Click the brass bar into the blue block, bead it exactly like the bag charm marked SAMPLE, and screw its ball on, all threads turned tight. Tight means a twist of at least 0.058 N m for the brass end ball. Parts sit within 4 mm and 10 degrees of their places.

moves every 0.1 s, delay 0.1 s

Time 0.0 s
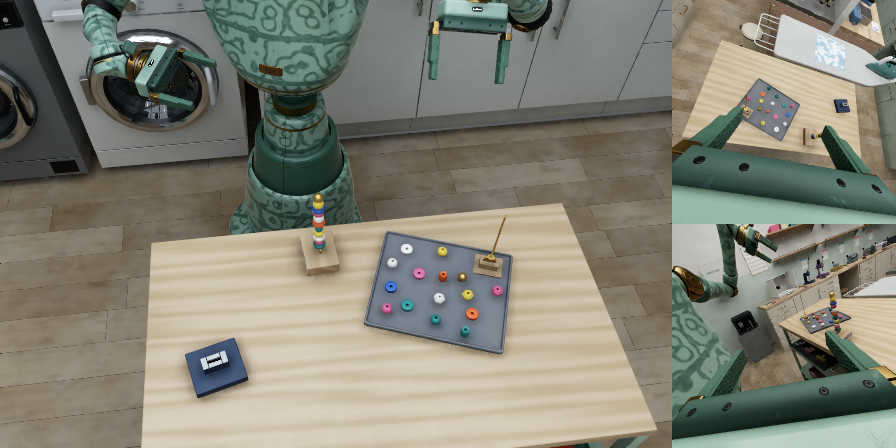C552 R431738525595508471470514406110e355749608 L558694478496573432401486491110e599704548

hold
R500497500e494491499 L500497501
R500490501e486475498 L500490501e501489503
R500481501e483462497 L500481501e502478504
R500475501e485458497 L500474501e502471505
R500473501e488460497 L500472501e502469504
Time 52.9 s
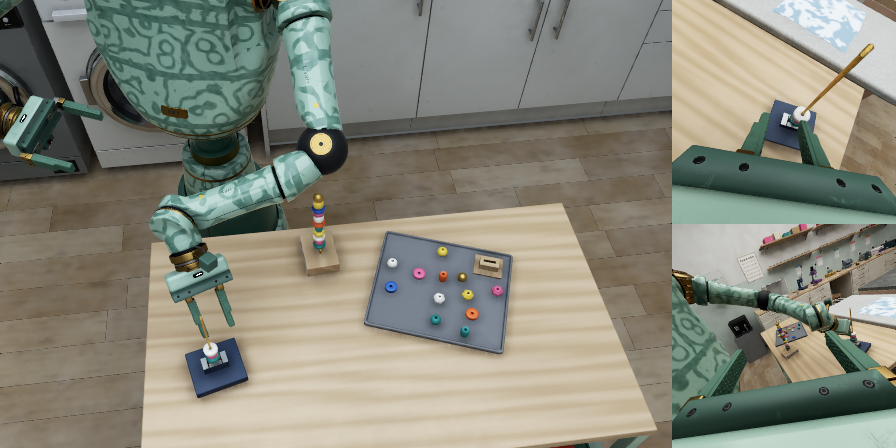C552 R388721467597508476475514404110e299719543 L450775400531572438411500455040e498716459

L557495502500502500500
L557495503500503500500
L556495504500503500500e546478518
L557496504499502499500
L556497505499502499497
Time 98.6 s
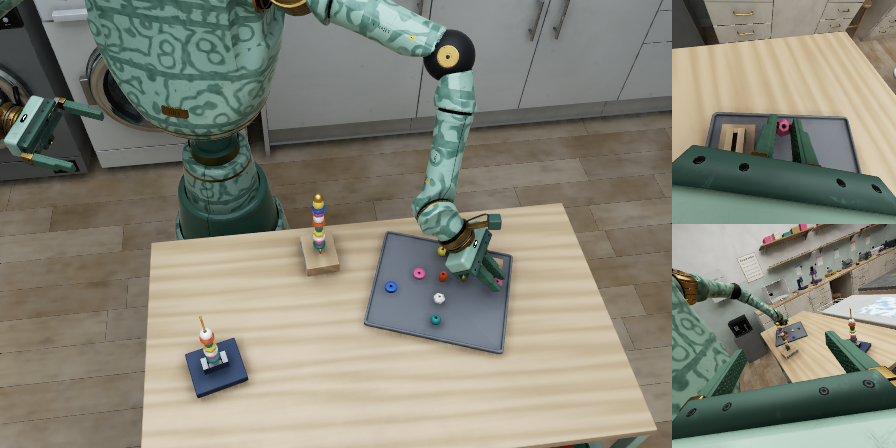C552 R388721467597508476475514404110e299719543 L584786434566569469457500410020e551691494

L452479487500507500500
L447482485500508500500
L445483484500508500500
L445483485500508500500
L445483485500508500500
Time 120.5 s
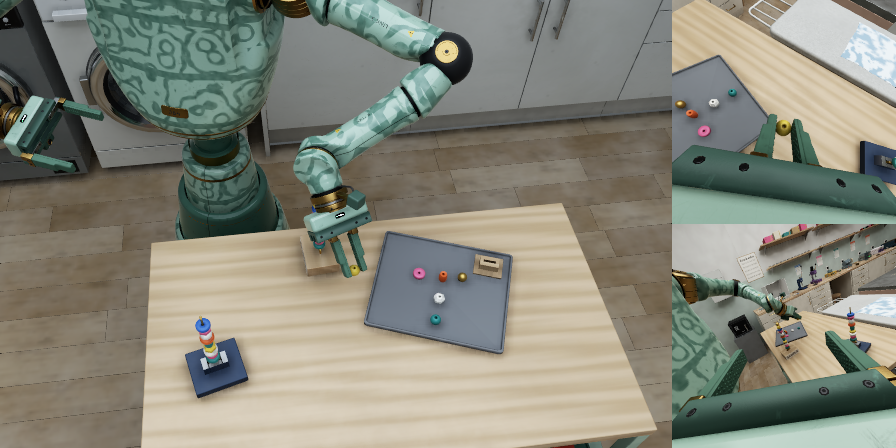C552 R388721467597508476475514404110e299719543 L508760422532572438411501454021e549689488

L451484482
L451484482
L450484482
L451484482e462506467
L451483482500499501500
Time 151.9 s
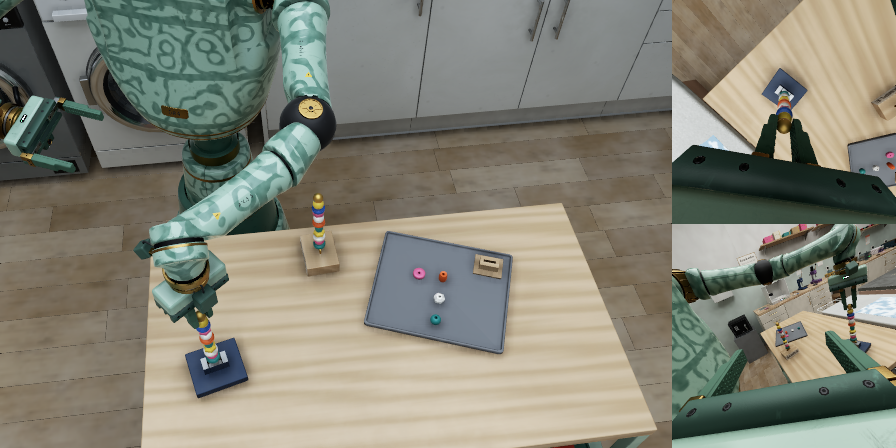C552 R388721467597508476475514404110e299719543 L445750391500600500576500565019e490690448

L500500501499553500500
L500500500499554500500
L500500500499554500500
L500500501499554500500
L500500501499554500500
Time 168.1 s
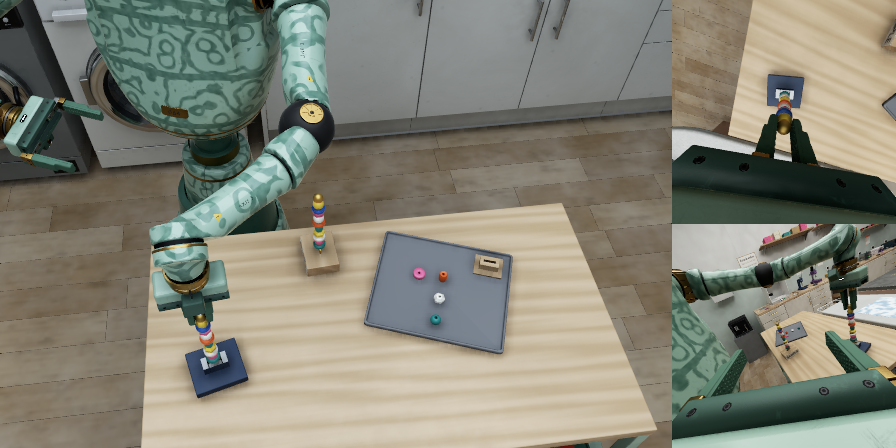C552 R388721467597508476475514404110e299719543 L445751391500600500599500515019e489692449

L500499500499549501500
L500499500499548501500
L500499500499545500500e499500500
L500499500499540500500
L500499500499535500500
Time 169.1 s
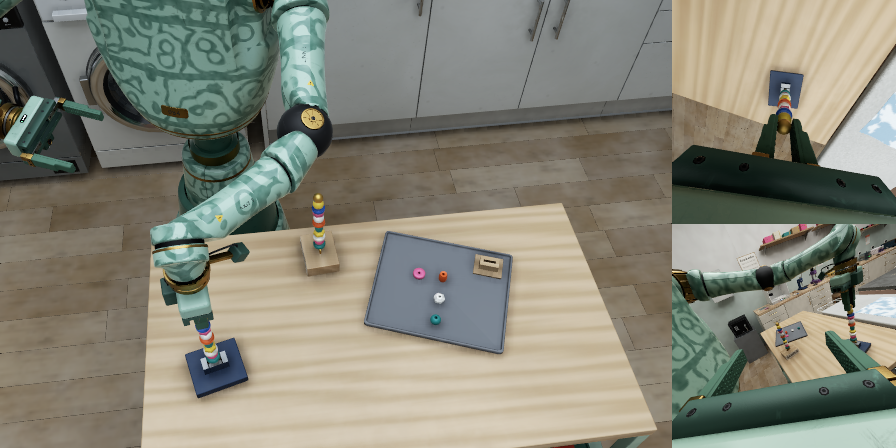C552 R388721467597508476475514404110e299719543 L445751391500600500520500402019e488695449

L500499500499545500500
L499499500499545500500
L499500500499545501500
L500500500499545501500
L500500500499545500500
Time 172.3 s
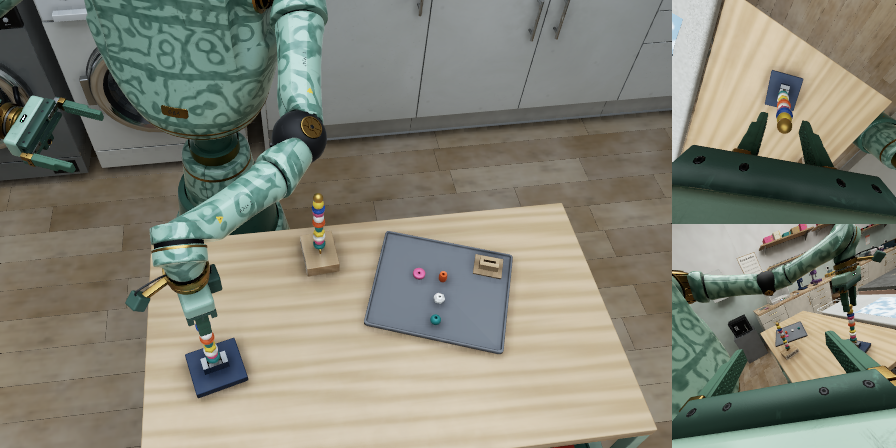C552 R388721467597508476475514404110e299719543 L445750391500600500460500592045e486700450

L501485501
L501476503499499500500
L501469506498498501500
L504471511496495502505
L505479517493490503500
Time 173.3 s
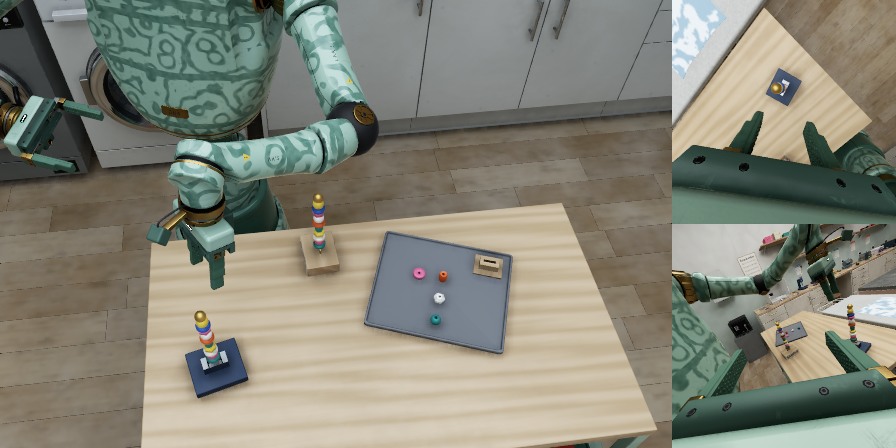C552 R388721467597508476475514404110e299719543 L449733404493598479437512576057e508699455

L506493520493489504500
L505495516495491503503
L503497511497494502500
L502499506498497501500
hold
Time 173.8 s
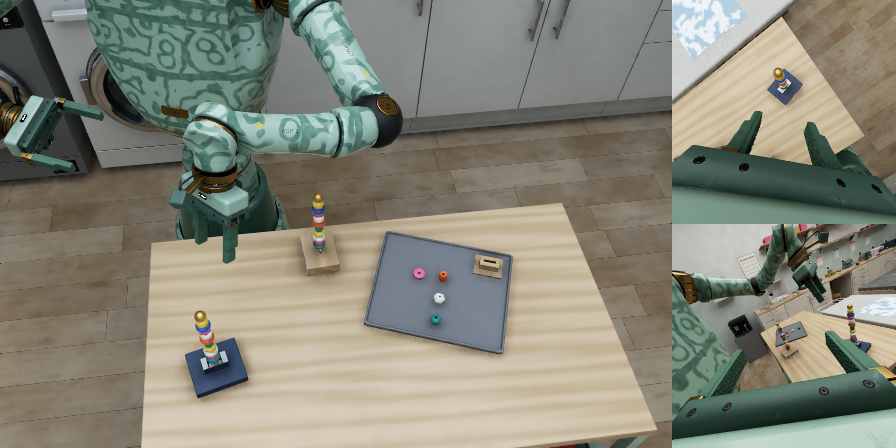C552 R388721467597508476475514404110e299719543 L451730412491594467425516564060e518699460

L500500501
hold
hold
hold
hold
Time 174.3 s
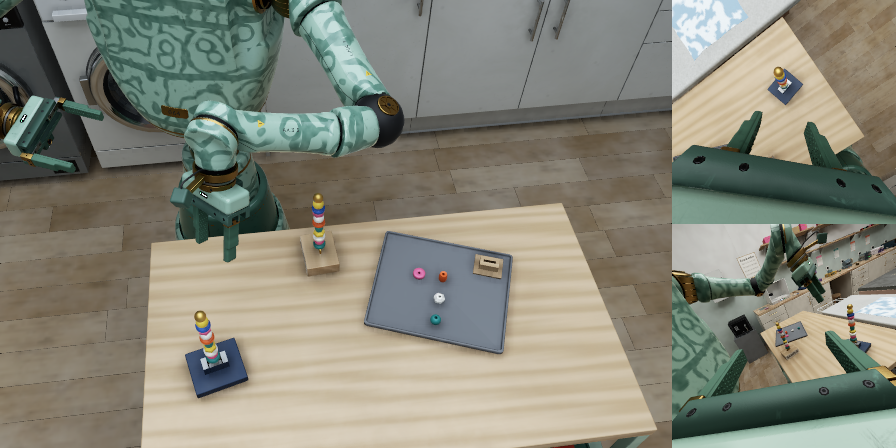C552 R388721467597508476475514404110e299719543 L451730413491594467424516563060e519699460

hold
hold
hold
hold
hold
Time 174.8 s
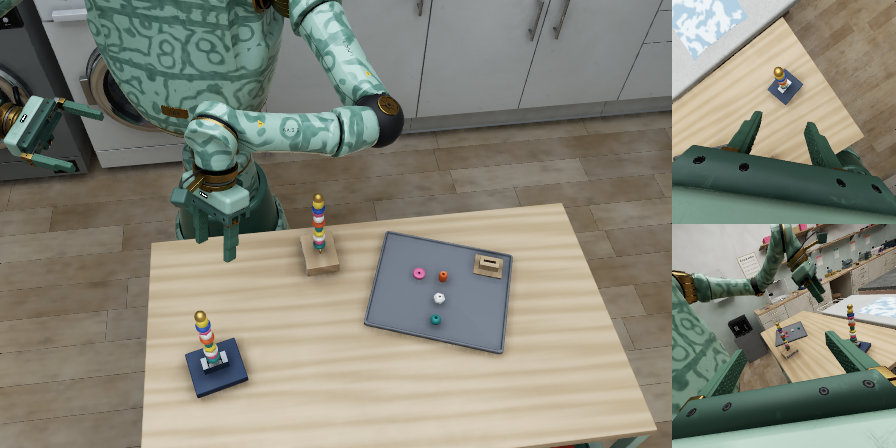C552 R388721467597508476475514404110e299719543 L451730413491594467424516564060e519699460

done
